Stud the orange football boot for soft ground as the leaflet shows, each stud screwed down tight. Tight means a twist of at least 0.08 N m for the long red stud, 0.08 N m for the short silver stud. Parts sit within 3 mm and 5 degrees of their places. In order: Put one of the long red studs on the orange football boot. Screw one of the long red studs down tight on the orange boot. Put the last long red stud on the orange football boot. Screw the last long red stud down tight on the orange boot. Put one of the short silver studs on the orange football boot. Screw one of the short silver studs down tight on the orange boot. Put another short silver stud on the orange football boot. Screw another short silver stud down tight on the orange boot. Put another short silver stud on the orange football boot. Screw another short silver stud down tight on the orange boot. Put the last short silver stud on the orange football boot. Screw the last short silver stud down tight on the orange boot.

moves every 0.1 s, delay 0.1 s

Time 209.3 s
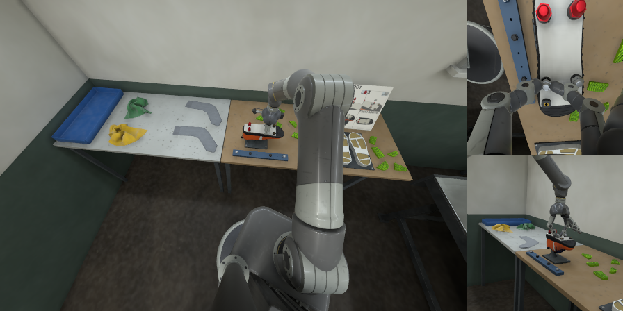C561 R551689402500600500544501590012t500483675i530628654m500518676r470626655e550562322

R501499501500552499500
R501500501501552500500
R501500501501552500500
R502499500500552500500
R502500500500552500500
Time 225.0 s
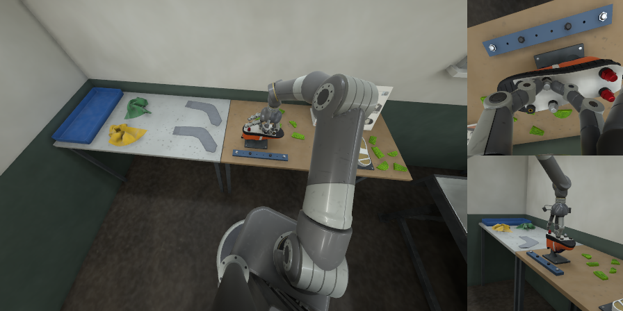C561 R552689402500600500418500557011t500485676i530626655m500519677r470626655e563564322

R497500502500554500500
R497500502500554500500
R498500503501554500500
R499500503501555500500
R499500503500554500500
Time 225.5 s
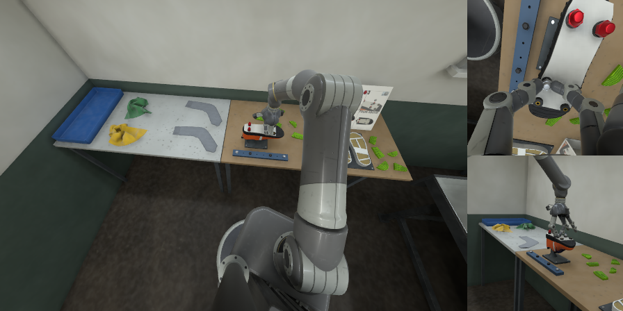C560 R552689402500600500509500600011t500485676i530626655m500519677r470626655e554562322

R500500503500554500500
R501500503501554499500
R501500502501554499500
R502500502500555500500
R502500502500555500500
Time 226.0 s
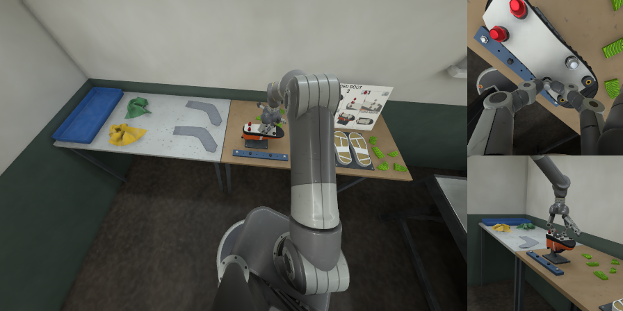C561 R551689402499600500591501542011t500485676i530626655m500520677r470626655e544563322

R503500501500554499500
R503500500500554499500
R503500500500555499500
R503500499500554500500
R503500498500538500500
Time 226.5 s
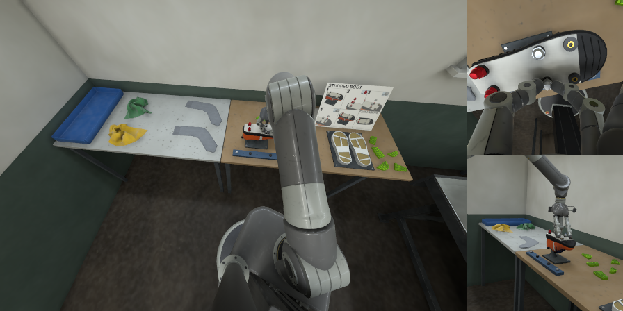C561 R551689403499600500583500444012t500485676i530626655m500521677r470626655e533566322

R503500498500516499500
R504500499500504499500
hold
R505500499t500513494i500498501m500488495r500498502
Rt500483499i500496504m500506498r500494505
Rt500491496i500493506m500489492r500493506
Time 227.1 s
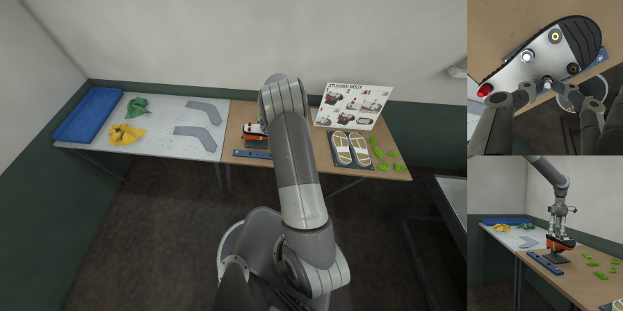C561 R551689402500600500574500433013t500485676i530624657m500521677r470625656e531566322

Rt500500493i500492506m500478487r500493506
Ri500491507m500479489r500492506
Rt500510492i500492506m500481481r500492506
Rt500511483i500492505m500487477r500492506
R498494501500493500500t500509480i500492505m500493481r500492505
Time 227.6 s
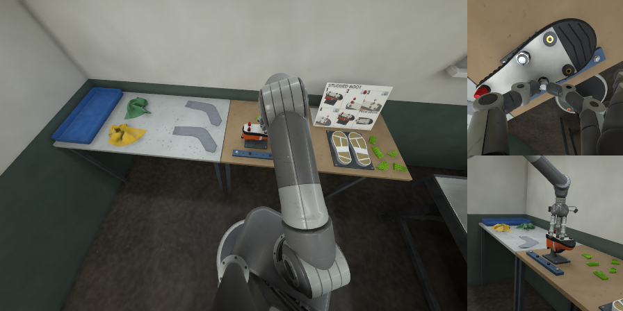C561 R552689402500600500574500433010t500479669i530612667m500512668r470614665e531566322

R498484501500482500500t500503486i500492505m500498490r500492505
R501481497500469500500t500495495i500492505m500510503r500492505
R504482495500458500500i500494503r500492505
R507487491500453500500t500490506i500516489m500512506r500516489
R509492487500452500500i500518488m500510504r500516489
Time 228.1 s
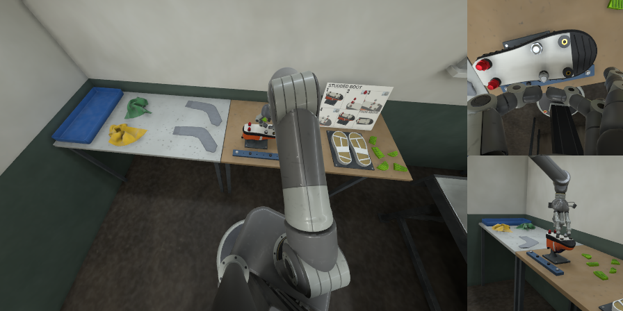C561 R553681401500600500598500481009t500482654i530601674m500514656r470603673e538558318

R511497484499452500500t500493503i500516489m500509503r500516489
R511499484499452500500i500511491r500510492
R512500484499452500500i500507494
R512500484499452500500
R511500484500452501500m500501500
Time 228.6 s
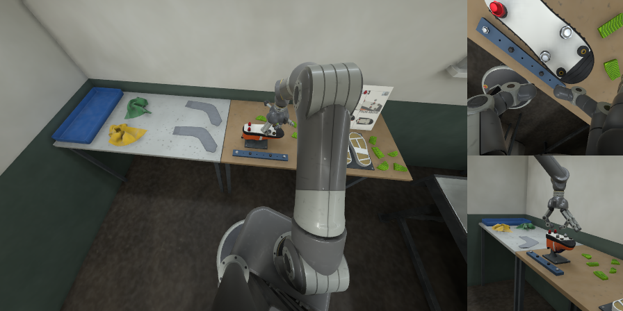C561 R559680392501600500573499569026t500474657i530624658m500524660r470624658e550551313

R511500484500452501500
R512499484499452500500
R511500484499453500500
R511500484500453500500
R512500484500452500500
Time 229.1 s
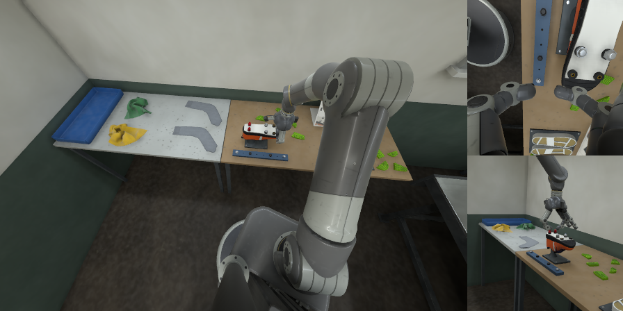C561 R565680383500600500488500599028t500473658i530625657m500524660r470625657e563546307

R512502484499452500500
R512505486499452500500
R511508487500452500500
R511511489500453500500
R511514491500452500500
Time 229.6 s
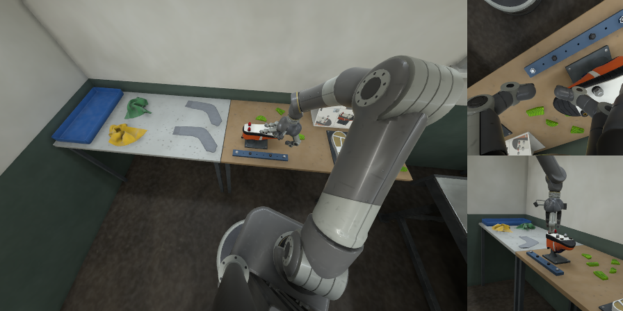C561 R571683375500600500412500548028t500473658i530625657m500524660r470625657e575546304

R510516494500452500500
R508517496500452500500
R507517499500452500500
R507518499500452500500
R507519499500453500500
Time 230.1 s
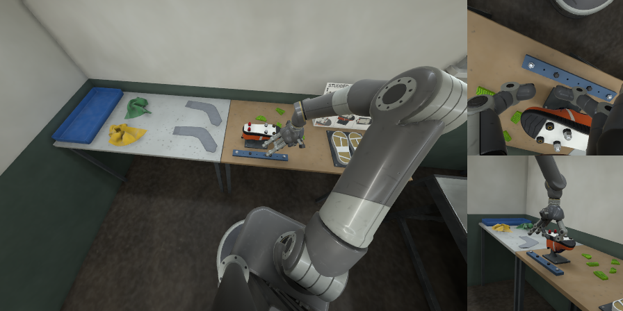C561 R576692373500600500410500457028t500473658i530625657m500524660r470625657e588553305

R510527499500463500500
R513538499500477500500
R515546504500488500500
R514547511
R509539512
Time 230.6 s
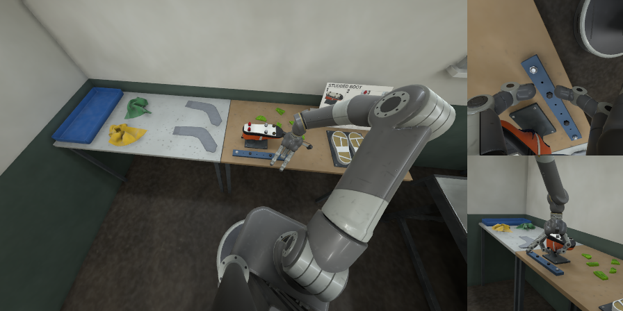C561 R583712374499600499443499418028t500473658i530625657m500524660r470625657e596569313

R505528511
R503515507
hold
R500500500
hold
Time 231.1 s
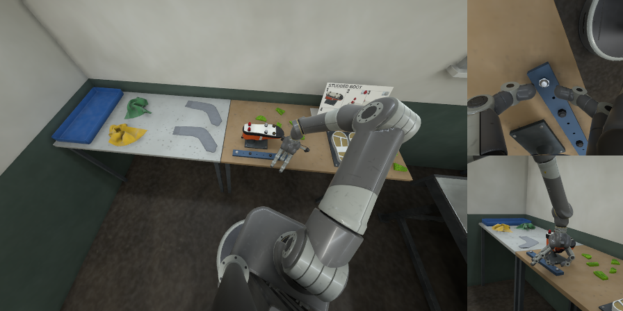C561 R585722378500600499442499419028t500473658i530625657m500524660r470625657e597577317

hold
R500505500
R499512500
R499514501
R500512501
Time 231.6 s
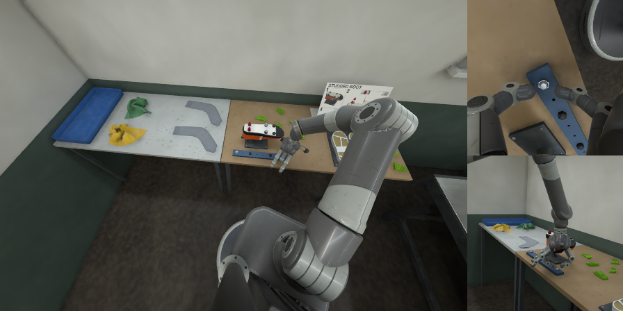C561 R585726378500600499442499419028t500473658i530625657m500524660r470625657e596579319

R501509499
R501507499
R500505500
hold
R500505499500500500500t500499501
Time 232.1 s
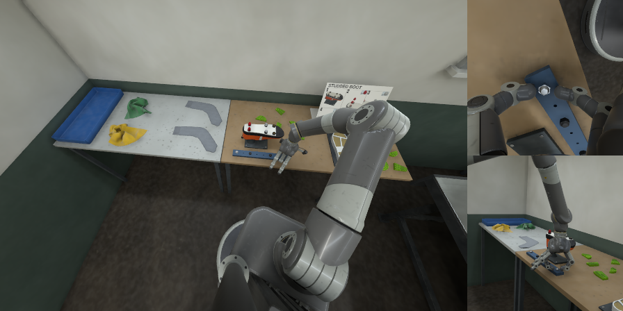C560 R585729379500600500442500419027t500474657i530625657m500524659r470625657e596581320

Rt500499502m500500502
R500504499t500500502
Rt500504501m500497501
Rm500496501
hold
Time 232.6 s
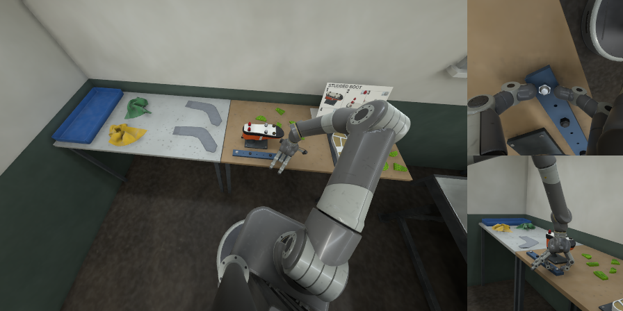C561 R585729379500600500442500419023t500476657i530625657m500522659r470625657e596581320

R499503499t500503501m500496501
Rm500496501
R500502499t500497501m500496501
Rm500496501
R500502499m500496501
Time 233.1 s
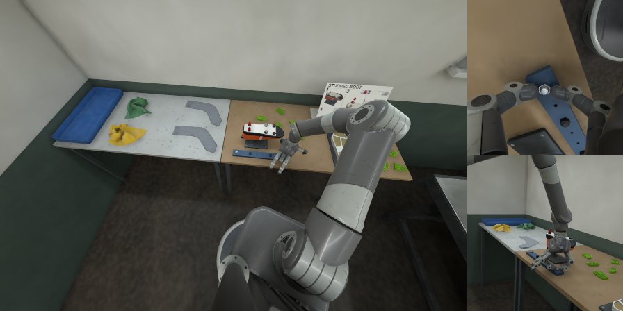C561 R585729378500600500442500419016t500477657i530625657m500517659r470625657e596581320

Rm500496501
Rm500496501
Rt500503500i500499501m500498499
Rt500506498i500496503m500494496r500496503
Rt500509497i500492506m500489494r500492506
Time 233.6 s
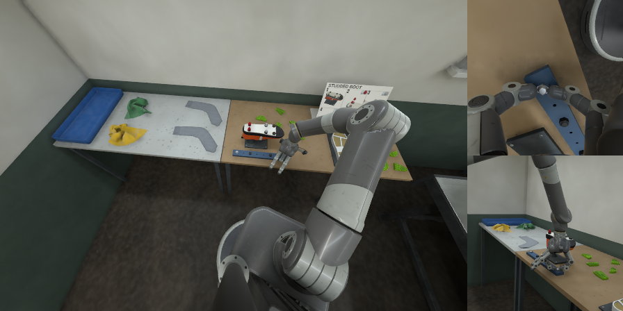C561 R585729378500600500442500419013t500477657i530624658m500514659r470624658e596581320

Rt500508497i500493506m500489494r500492507
R500501499t500508497i500492506m500488494r500492506
R500500499i500492506r500492506
R500499499i500492506r500491506
R500499500i500492505r500497502
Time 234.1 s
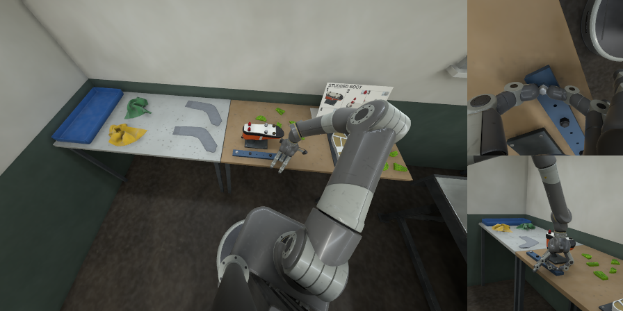C561 R585729378500600500442500419011t500479657i530612667m500513658r470607671e596581319

R500498500i500492505
R500497500i500492505m500489495
Ri500492504m500490496
hold
Rt500509496m500488495
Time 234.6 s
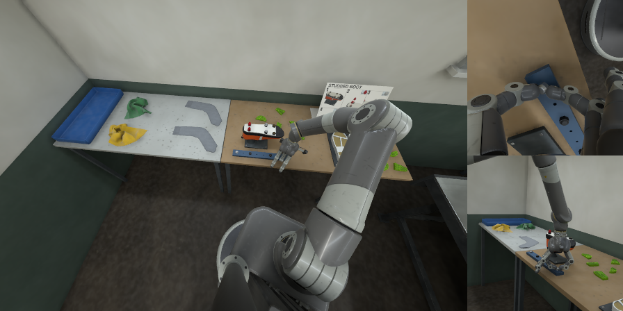C561 R585728378500600500442500419009t500479657i530600674m500511659r470605672e596580319

Ri500496502
Rm500489495
Rt500504498i500499501m500495497r500502499
Rt500499500i500502499m500500499r500501500
Rt500498500m500502500
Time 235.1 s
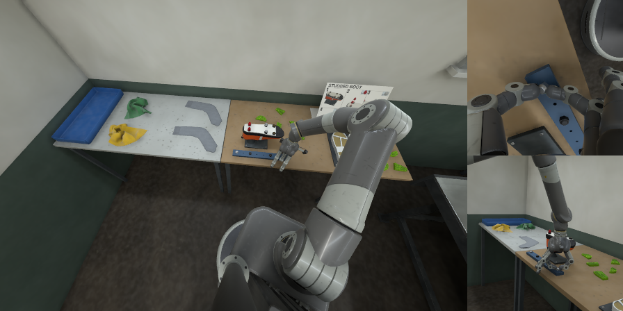C561 R585728378500600500442500419009t500479658i530597676m500512659r470605672e596580319

Rt500496500m500503500
Rt500495500m500504500
Rt500493500i500510494m500510500r500508495
Rt500497500i500516490r500512492
Ri500516490m500507501r500510493
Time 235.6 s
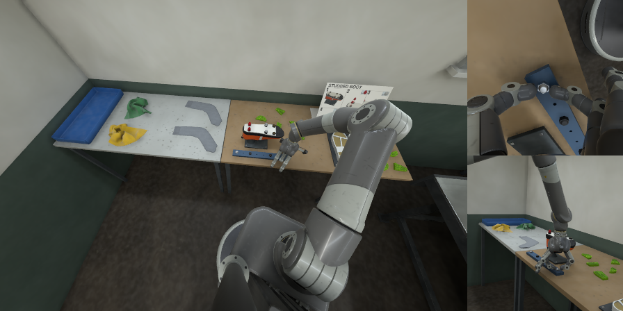C561 R585728378500600500442500419024t500473658i530606670m500521659r470609670e596580319

Ri500514490r500512490
Ri500511492r500511491
Ri500509493m500501500
Rr500506495
hold
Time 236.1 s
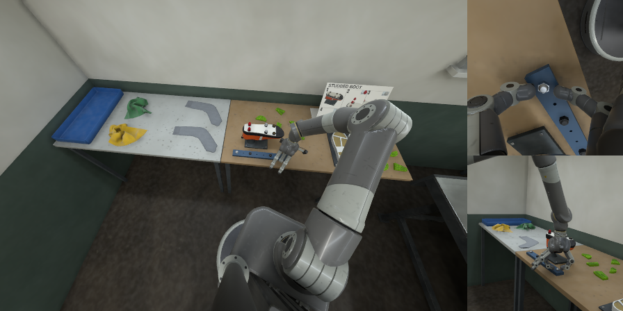C561 R585728378500600500442500419027t500473657i530624658m500524660r470624657e596580319

R501501499
Ri500501499
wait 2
R500500501t500505500m500495500
hold
Rm500495500
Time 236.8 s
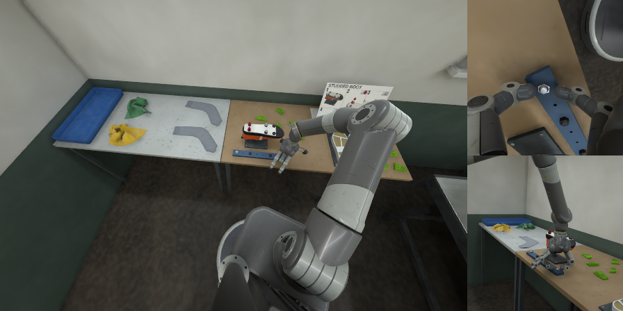C561 R585728378500600500442500419021t500476658i530625657m500521660r470625657e597580319

R501500500t500503500m500495500
Rt500503500m500495500
R500500500t500503500m500495500
Rt500504500m500495500
Rt500499500m500499500
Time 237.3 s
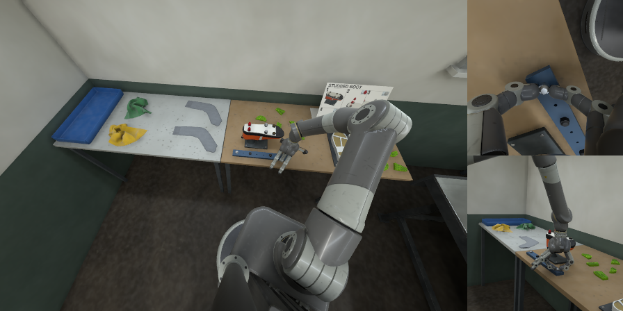C561 R585728378500600500442500419012t500480658i530625657m500515661r470625657e597581319

Rt500502498i500497502m500495497r500499501
Ri500494505r500497503
Rt500504498i500493506m500494497r500496504
Rt500503499m500495498r500496504
Ri500495504
R500499500i500496503r500498502
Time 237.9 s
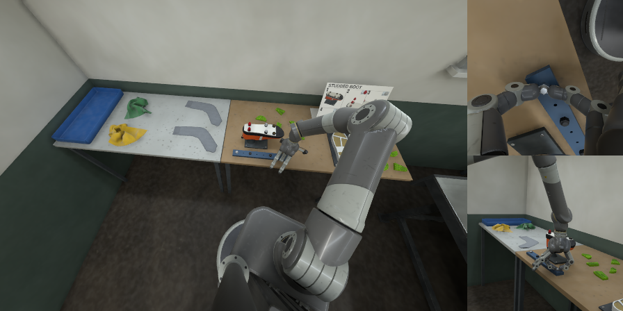C561 R585728378500600500442500419011t500480657i530618663m500514660r470620661e597580319

R500498500
R500498500
R500498500
R500498500t500504499i500497502m500494498r500499500
Rt500505498i500496503m500494497r500499500
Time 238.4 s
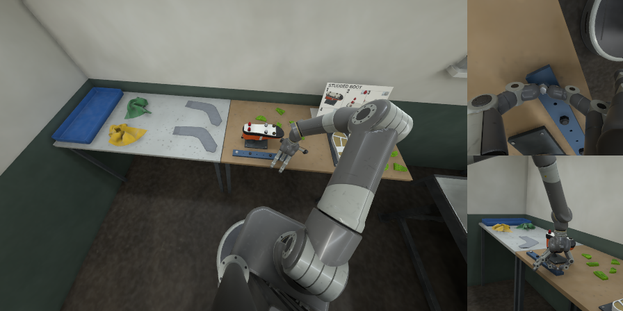C561 R585727378500600500442500419011t500480658i530615665m500514660r470617663e597580319

Ri500495503m500493497r500499501
Rt500506497i500495503m500492496r500501499
Rt500507497i500495503m500491496r500502499
Ri500495503m500490495
R500499500t500508496i500495503m500489494r500500499
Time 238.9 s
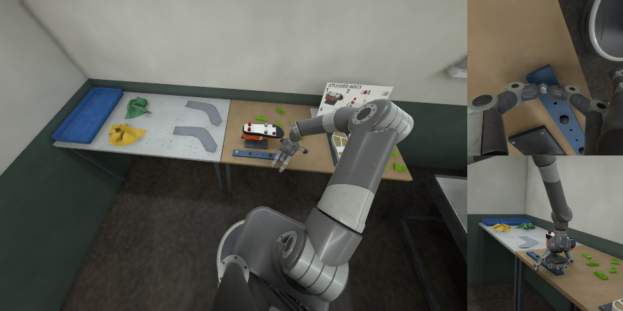C561 R585727378500600500442500419010t500480658i530608669m500514660r470613667e597580319

Ri500495503m500488494r500499501
R500498500t500508495i500495503m500487493r500496503
Rt500509495i500495503m500486493r500493505
R500499500i500495503m500486492r500497502
R500499500
